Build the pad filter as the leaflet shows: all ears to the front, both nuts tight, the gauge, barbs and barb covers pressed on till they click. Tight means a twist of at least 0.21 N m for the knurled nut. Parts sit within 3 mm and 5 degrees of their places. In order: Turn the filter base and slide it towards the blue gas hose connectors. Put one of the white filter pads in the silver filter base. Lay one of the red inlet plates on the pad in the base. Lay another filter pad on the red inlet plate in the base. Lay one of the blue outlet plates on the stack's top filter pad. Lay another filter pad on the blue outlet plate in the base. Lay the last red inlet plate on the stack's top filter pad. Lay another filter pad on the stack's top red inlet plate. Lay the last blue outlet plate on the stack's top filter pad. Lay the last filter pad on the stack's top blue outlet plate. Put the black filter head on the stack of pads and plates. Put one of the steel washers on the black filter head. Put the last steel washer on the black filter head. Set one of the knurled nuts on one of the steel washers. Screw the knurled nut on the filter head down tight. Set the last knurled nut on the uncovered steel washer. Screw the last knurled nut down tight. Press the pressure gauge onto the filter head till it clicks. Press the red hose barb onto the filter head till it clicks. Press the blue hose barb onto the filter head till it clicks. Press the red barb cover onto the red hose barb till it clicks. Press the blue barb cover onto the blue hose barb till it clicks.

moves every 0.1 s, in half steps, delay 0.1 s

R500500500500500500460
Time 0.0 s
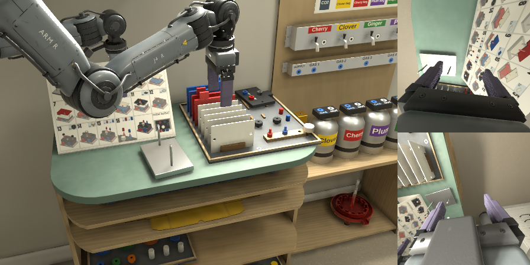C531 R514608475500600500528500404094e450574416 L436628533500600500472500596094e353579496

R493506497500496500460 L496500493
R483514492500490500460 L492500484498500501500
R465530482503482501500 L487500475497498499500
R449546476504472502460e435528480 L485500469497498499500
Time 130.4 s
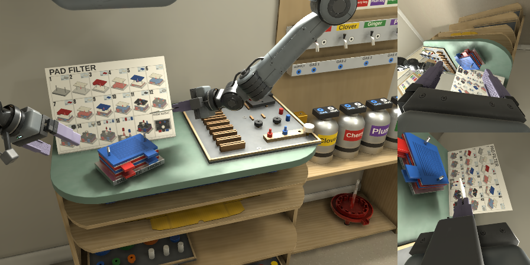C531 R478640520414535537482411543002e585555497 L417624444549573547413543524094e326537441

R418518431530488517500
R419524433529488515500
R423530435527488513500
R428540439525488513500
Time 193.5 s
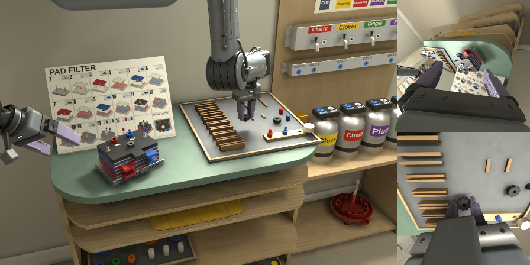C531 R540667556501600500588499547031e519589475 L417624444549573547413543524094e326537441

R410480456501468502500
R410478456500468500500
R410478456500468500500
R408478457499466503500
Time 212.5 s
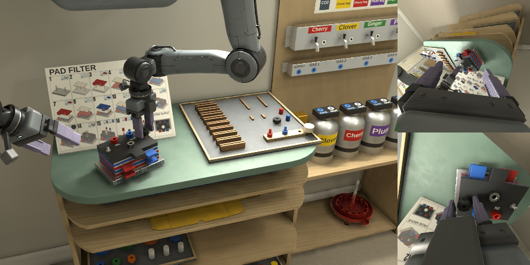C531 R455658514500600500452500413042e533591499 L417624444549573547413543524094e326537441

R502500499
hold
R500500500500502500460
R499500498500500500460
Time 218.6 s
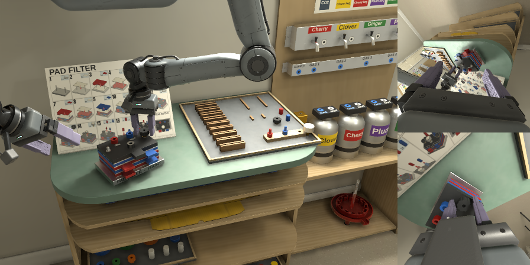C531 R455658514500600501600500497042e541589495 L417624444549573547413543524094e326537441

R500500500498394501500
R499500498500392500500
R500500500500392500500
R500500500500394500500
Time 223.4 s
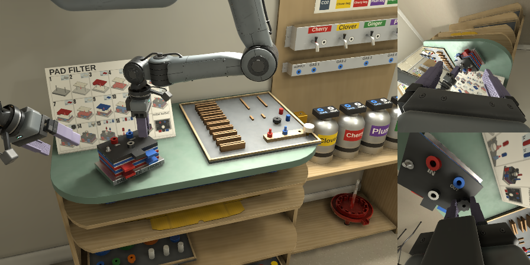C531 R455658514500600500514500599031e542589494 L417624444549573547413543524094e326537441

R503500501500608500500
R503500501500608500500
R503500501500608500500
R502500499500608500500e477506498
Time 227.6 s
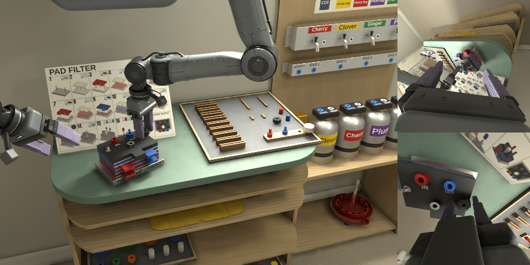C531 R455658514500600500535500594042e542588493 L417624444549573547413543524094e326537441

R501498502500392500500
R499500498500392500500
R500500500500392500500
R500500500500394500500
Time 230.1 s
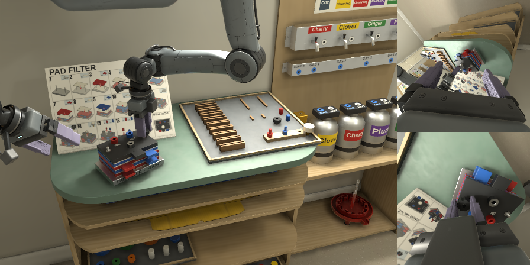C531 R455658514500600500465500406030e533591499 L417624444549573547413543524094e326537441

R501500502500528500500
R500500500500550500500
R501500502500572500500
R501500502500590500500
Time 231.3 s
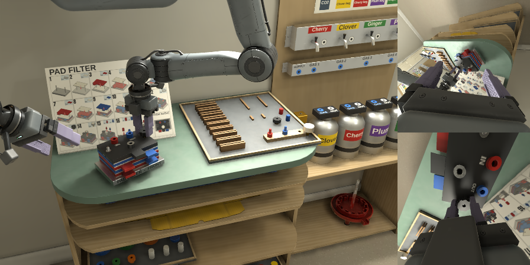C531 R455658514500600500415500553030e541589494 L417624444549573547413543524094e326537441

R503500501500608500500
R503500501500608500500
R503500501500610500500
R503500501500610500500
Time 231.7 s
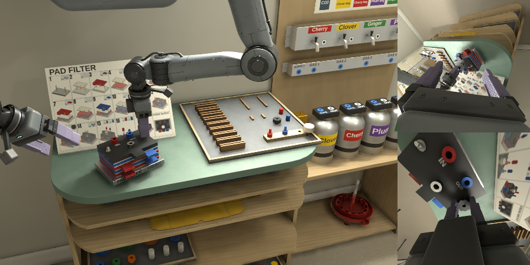C531 R455658514500600500482500598030e542588494 L417624444549573547413543524094e326537441

R503500501500608500500
R503500501500608500500
R503500501500610500500
R503500501500610500500
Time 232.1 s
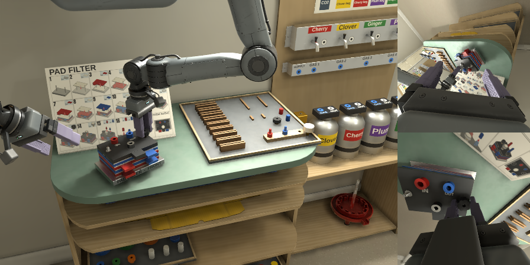C531 R455658514500600500560500580030e542589494 L417624444549573547413543524094e326537441

R502500499500608500500
R502500499500608500500
R502500499498608501500
R502500499498610501500e469508489
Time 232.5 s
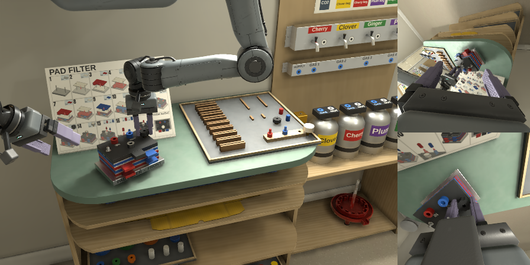C531 R455658514500600500600500509030e539590495 L417624444549573547413543524094e326537441

R502500499500610500500
R502500499500610500500
R502500499500610500500e484500486
R500500500500606500500e500498488
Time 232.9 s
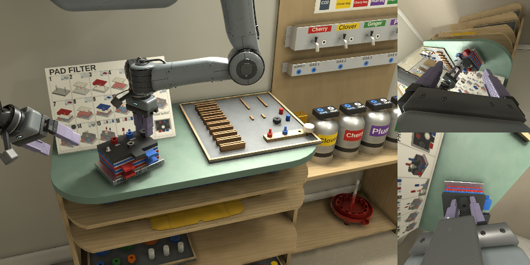C531 R455658514500600500574500433030e532592494 L417624444549573547413543524094e325537441

R500500500500602500500e502500496
R500500500500590500500e502502499
R500500500500570500500e502502499
R500500500500550500500
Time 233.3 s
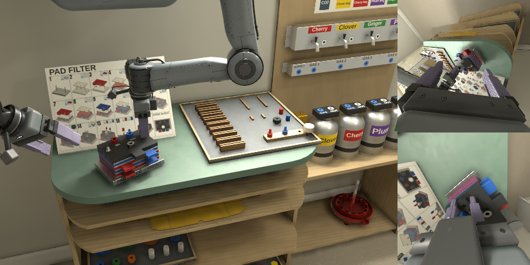C531 R455658514500600500509500400030e532591493 L417625444549573547413543524094e326537441

R500500500500526500500
hold
hold
R500500500500502500512
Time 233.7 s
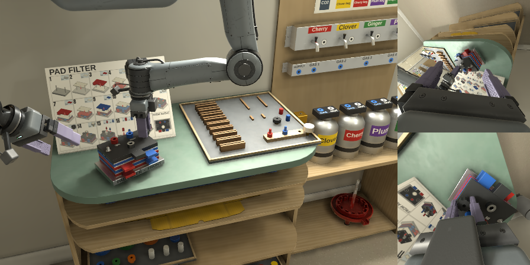C531 R455658514500600500488500401030e531591492 L417624444549573547413543524094e326537441

hold
hold
hold
hold
hold
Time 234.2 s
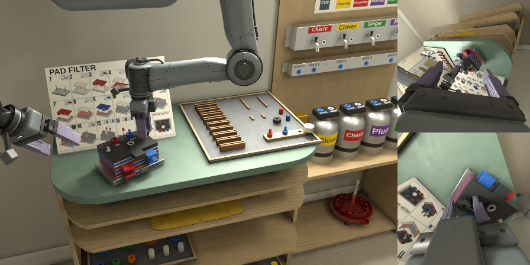C531 R456658514500600500487500401042e531591492 L417624444549573547413543524094e326537441

R498494501e511500514
R501478502e520498546
R517470508500494500503e534494557
R547472522500482500500
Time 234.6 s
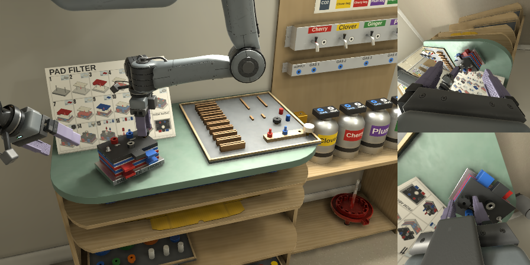C531 R456655514500600500487500401042e534591497 L417624444549573547413543524094e326537441

R575480533500470500500
R590488540498466501500
R593496542498466501500
R596500546500464500500
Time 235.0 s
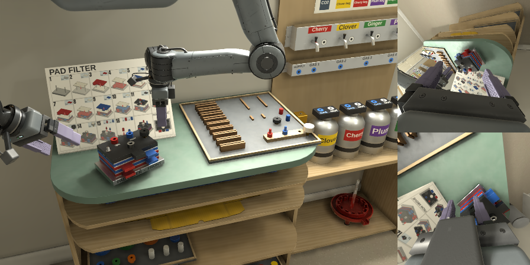C531 R472651522499600499509499400045e547587493 L417624444549573547413543524094e325537441

R597500547502464499500
R597500547502466499500
R598500546502466499500
R600500545502466499500
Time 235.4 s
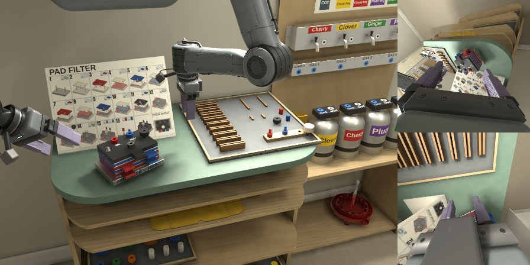C531 R494651532499600499536500407045e543581465 L417624444549573547413543524094e326537441

R601500547502466499500
R600500545502464499500
R597500545502464499500
R596500546501466497500
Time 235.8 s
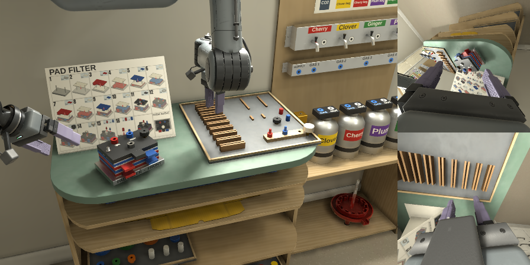C531 R516650542499600500559500420045e518580454 L417624444549573548413543524094e326537441

R596500546499466498500
R596500546500466500500
R595500544500466500500
R595500544500466500500
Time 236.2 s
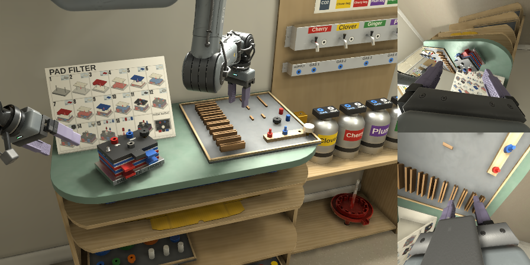C531 R537650552500600500578500438045e504586466 L417624444549573548413543524094e326537441

R597500547500464500500
R594504547500464500500
R592516543501466497500
R583540537501468497500
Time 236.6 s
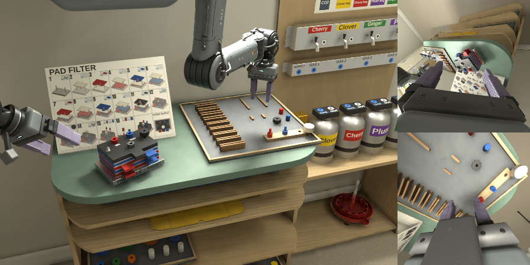C531 R559651562499600500592501461045e506592486 L417624444549573548413543524094e326537441

R568564532500470500500
R552580526500476500500
R538578518502482499500
R524560511502488499500
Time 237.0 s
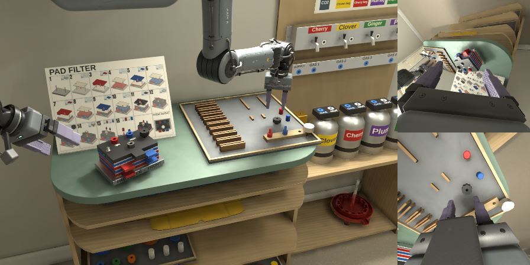C531 R573665568499600500598501481045e514593500 L417624444549573547413543524094e326537441

R512536507501492497500
R504516502
R499506498500500500500
hold
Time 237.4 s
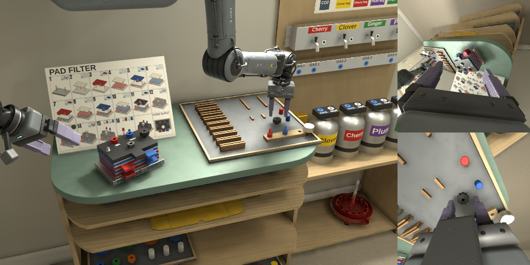C531 R575672569500600500599500487045e518593503 L417624444549573547413543524094e326537441

hold
hold
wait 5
R500512500
R500524500e499500510
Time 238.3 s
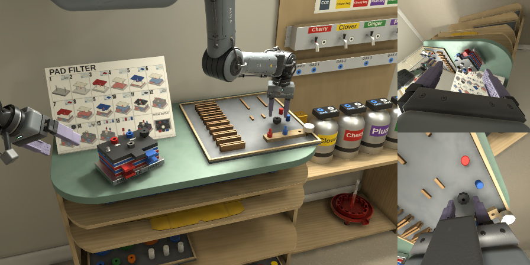C531 R575672569500600500599500486045e518593503 L417624444549573547413543524094e326537441

R498526501
R497524502
R500516500
hold
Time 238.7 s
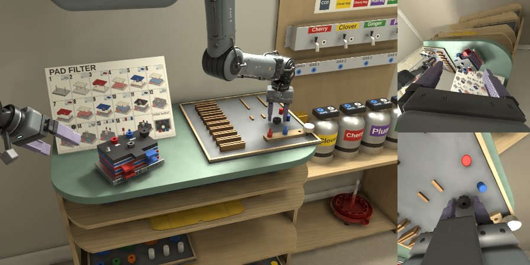C531 R575678569500600500599500486045e518593505 L417624444549573547413543524094e326537441

hold
R501500502500500500460
R500500500500500500460
R500498500500500500460
R500500500
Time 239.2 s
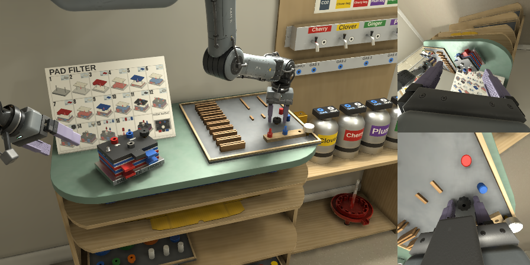C531 R575678570500600500599500486045e518593505 L417624444549573547413543524094e326537441

R500500500500500500468
hold
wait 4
R500484500
R493466500500498500500
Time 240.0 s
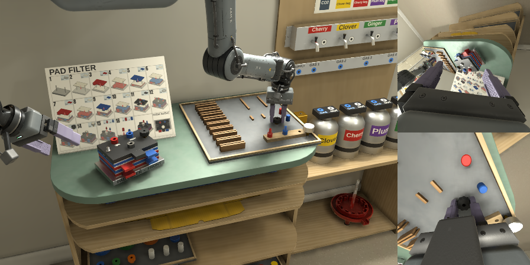C531 R575678569500600500599500486031e518593505 L417624444549573547413543524094e326537441

R461460499500488500500
R425462494500476500500
R404470490500470500500
R396476490500468500500
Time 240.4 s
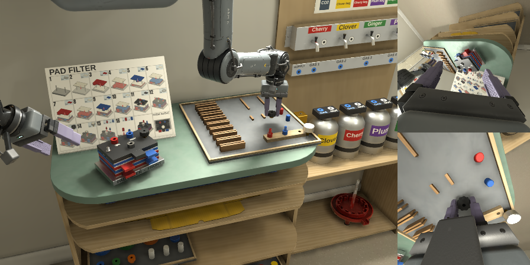C531 R567670569500600500600500495031e513594499 L417625444549573547413543524094e326537441

R394480490500468500500
R394480490498468501500
R392480491499468503500
R393480492501468502500
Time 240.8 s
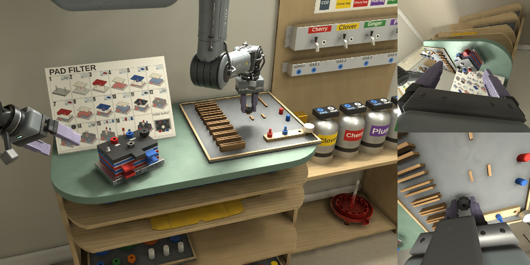C531 R543665567501600500598499520031e509592485 L417624444549573547413543524094e326537441

R395480491500468500500
R396478490498468501500
R397478487499468503500
R394478482501468502500
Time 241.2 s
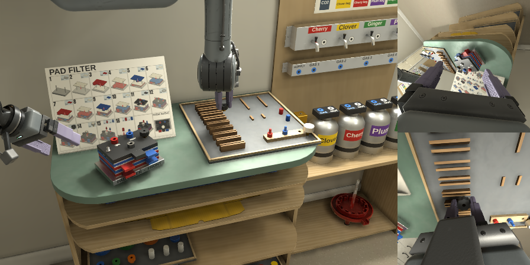C531 R520660565501600500590499543031e514590476 L417624444549573547413543524094e325537441

R395478477500466500500
R400478474498466501500
R401476468499466503500
R401474461501466502500
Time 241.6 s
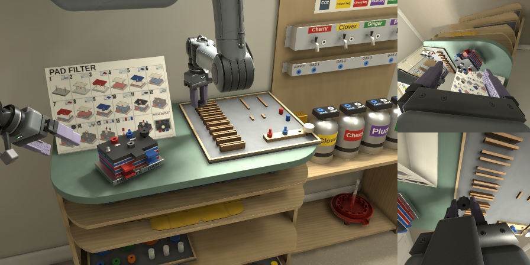C531 R497655560501600500577500564031e523589474 L417624444549573547413543524094e325537441

R408474452500466500500
R413472449500464500500
R416472440498466501500
R423472431498466501500
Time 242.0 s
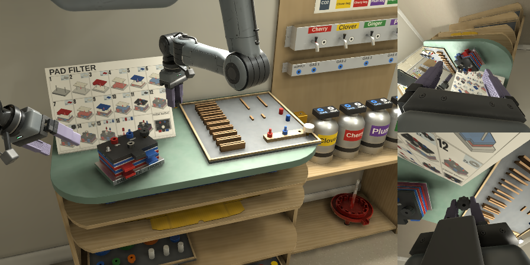C531 R476649550500600501557499582031e532589479 L417624444549573547413543524094e326537441

R431474425500466500500
R437474419500468500500
R438474418498468501500
R437474417498468501500
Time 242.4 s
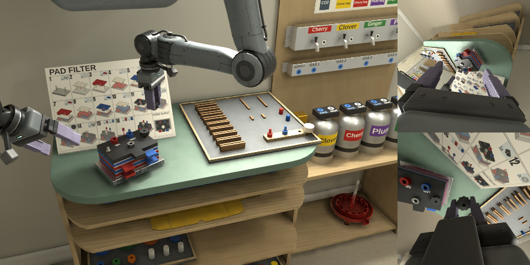C531 R460643533500600501535499594031e538589486 L417624444549573547413543524094e325537441

R436486418500470500500
R436500418500472500500
R437518419498474501500
R439534420498478501500
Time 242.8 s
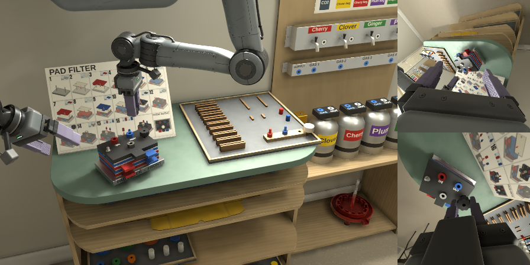C531 R446640514500600501512499599031e534591494 L417624444549573547413543524094e326537441

R443544425500480500500
R447546432500482500500
R459536450498486501500
R473524470498492501500
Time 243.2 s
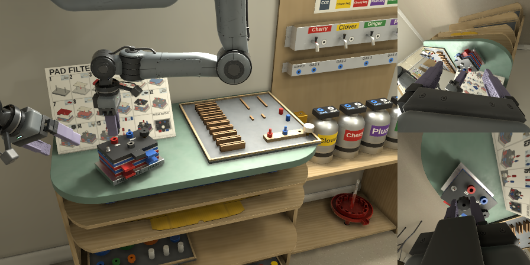C531 R433649498500600501496499600031e524593499 L417624444549573547413543524094e326537441

R489512486
R497504495
hold
hold
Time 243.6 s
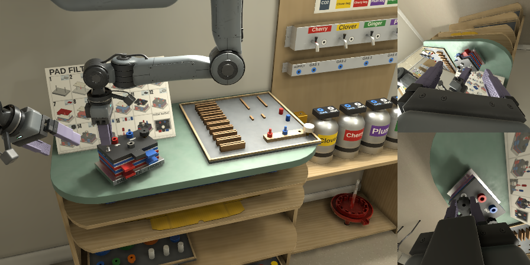C531 R430652493500600500492500600031e520593500 L417624444549573547413543524094e326537441

hold
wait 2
R498506501
R498512501
R500514500
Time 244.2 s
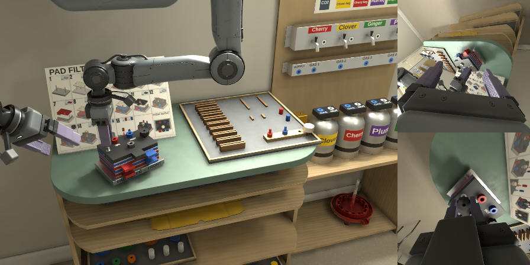C531 R430653493500600500493500600031e520593500 L417624444549573547413543524094e326537441

R500514500
R501514502
R500512500
R500508500
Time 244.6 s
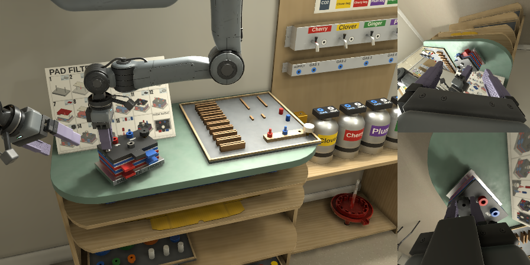C531 R430656493500600500493500600031e520593500 L417624444549573547413543524094e326537441

R499506503
hold
hold
R499504503500518500500
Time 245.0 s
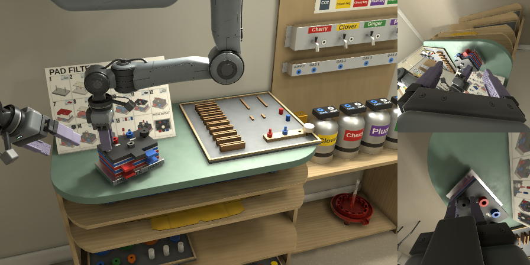C531 R430657493500600500492500600031e519593500 L417624444549573547413543524094e326537441

R499504503500540500500
R499504503500562500500
R499504503500578500500
R499504503500590500500
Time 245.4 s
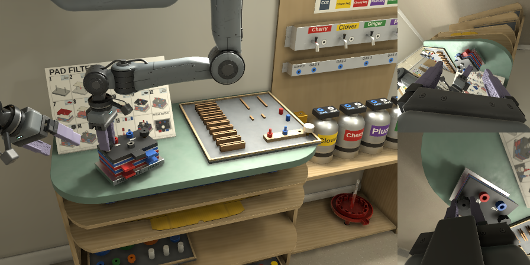C531 R430657493500600500527500596031e520593500 L417625444549573547413543524094e326537441

R499504503500598500500
R499504503500602500500
R499504503500602500500
R499504503500600500500
